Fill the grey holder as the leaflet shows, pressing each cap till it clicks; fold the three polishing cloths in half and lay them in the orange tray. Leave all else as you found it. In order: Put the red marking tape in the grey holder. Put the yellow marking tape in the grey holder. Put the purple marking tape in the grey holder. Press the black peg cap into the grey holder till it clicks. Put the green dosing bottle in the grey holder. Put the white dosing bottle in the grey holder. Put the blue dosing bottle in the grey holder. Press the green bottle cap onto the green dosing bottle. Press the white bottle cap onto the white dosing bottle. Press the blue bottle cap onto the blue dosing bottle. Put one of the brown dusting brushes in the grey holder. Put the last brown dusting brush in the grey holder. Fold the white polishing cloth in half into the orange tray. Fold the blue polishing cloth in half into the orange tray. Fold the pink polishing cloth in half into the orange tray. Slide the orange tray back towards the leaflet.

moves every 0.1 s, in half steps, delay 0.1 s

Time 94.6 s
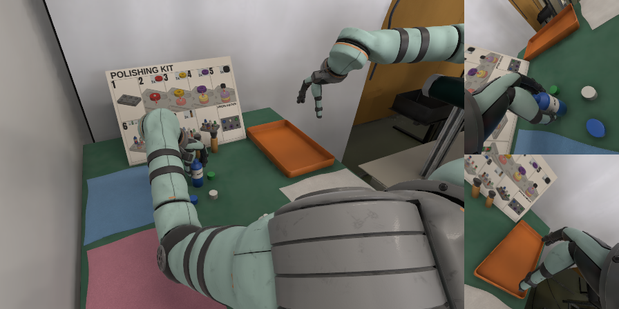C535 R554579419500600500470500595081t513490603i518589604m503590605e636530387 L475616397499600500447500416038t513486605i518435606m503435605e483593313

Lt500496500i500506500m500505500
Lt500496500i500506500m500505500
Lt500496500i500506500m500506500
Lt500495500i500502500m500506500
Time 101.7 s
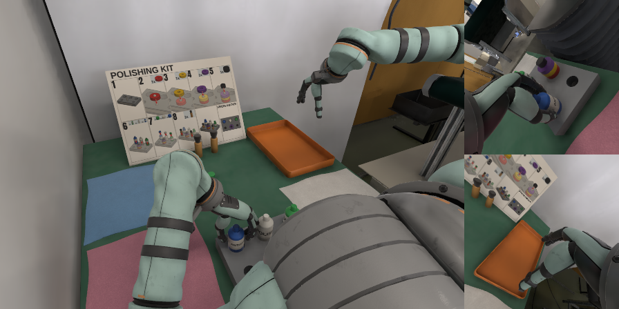C535 R554579419500600500470500595081t513490603i518589604m503590605e636530387 L503614338500600501402500482044t513489605i518433605m503433606e476603273

hold
hold
Li499500500
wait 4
L502488499
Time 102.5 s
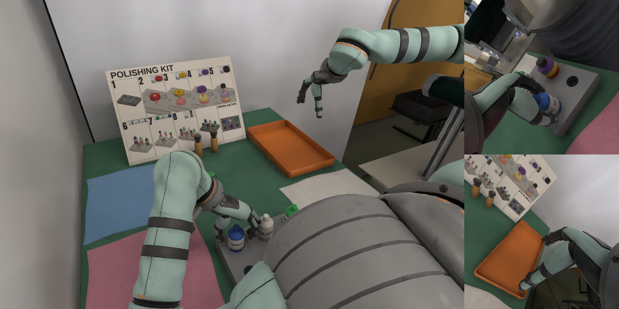C535 R554579419500600500470500595081t513490603i518589604m503590605e636530387 L503614338500600500402500482048t513491605i517430605m503430606e476603273

L502478499
L503464498
L502450499e469472519
L497436510500498500500e463464531
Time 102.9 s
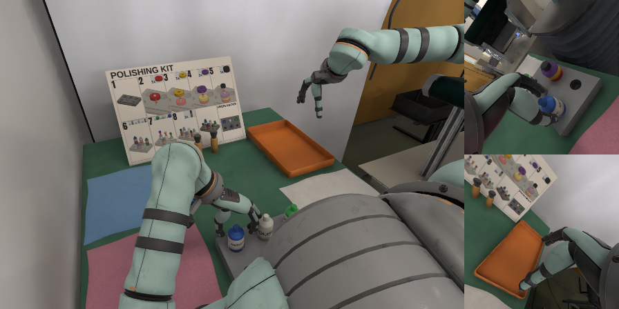C535 R554579419500600500470500595081t513490603i518589604m503590605e636530387 L503607338500600501402500482048t513491605i517430605m503430606e471599275

L493432525499496498500e461458545
L485458552499488498500e480472555
L476486580500480500500e506492564
L473498590500478500500e517500569
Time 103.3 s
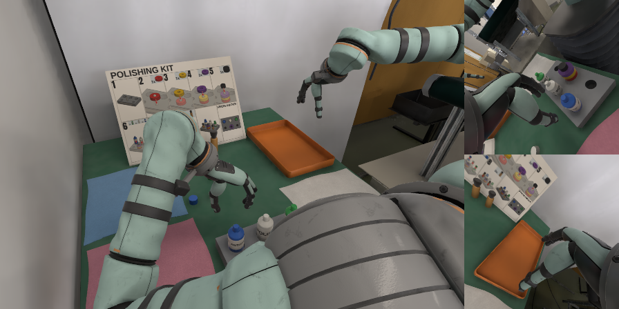C535 R554579419500600500470500595081t513490603i518589604m503590605e636530387 L499598350500600500404500473048t513491605i517430605m503430606e467592286

L472502593501478502500e524502569
L474508592501478502500e529502570
L476510590503480500500e536500568
L477514592504480502500e539500570
